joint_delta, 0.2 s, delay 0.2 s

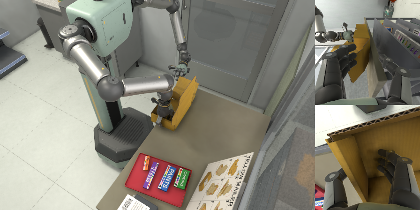R joints 85 28 -110 97 -69 -7 76, 495 -139 861, -1 -1 -100, 15 99 -1, 49, tips 0 -34 144, 23 33 147, 0 33 146, -23 33 146. L joints 32 63 -90 91 13 50 39, 413 169 863, 23 -97 -9, 6 11 -99, 55, tips 0 38 145, 23 -35 147, 0 -35 147, -23 -35 147. Torso joints 799. Base. Camera 888 -810 1934, -35 54 -77, 86 52 -3

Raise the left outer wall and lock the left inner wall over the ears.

R492483491484497492504509t500501500i500504502m500509502r500509501 L683472412484308565385501t500500500i500500500m500500500r500498500 T499 B500500500
